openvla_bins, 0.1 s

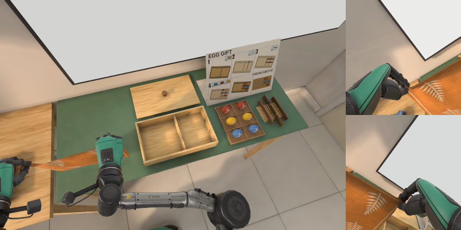R -215 97 615, -13 -5 99, -20 -98 -8, 0, tips 15 36 125, 25 48 125, 8 50 127, -10 43 56, -22 42 51. L -474 162 576, -20 -4 98, 31 95 10, 0, tips 13 -38 125, 24 -48 125, 7 -50 127, -10 -43 56, -22 -42 51. Base. Camera 909, 1 -46 -89

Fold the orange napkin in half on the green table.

128 126 126 128 128 128 0 128 128 128 128 128 128 128 128 128 128 128 128 128 128 128 128 126 126 127 129 128 0 128 128 128 128 128 128 128 128 128 128 128 128 128 128 128 128 128 128
